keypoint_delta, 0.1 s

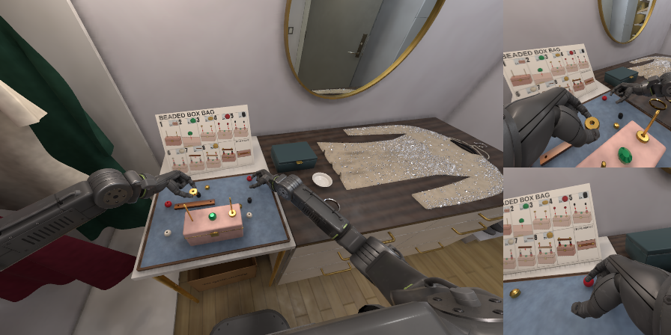R 3 557 472, -76 65 9, 12 0 99, 26, tips 13 13 105, 12 66 106, 5 36 62, -8 34 56, -18 33 50. L -188 424 322, 62 78 -3, -6 0 -100, 12, tips 13 -22 105, 13 -55 105, 6 -37 53, -8 -36 48, -18 -35 43. Base. Camera 1464, 0 71 71, 100 0 0

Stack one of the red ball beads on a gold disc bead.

R510521533497499519510499526t500500500i500499500m500500500r500500499l500500500 L493477457501499507501499484t501488497i502513496m500500500r500501500l500500500 B500500500
